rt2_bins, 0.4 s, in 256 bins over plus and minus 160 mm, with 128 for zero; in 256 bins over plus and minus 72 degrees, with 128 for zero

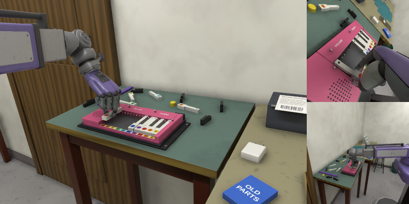R 593 -7 911, -3 14 -99, -10 -99 -13, 0, tips 15 34 122, 16 65 122, 6 33 78, -8 29 70, -17 31 63. Base. Camera 31 -453 1214, 83 42 -37, 43 -90 -7

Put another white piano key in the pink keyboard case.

0 128 129 125 128 128 125 255 128 128 128 128 128 128 128 128 128 128 128 128 128 128 128 128 128 128
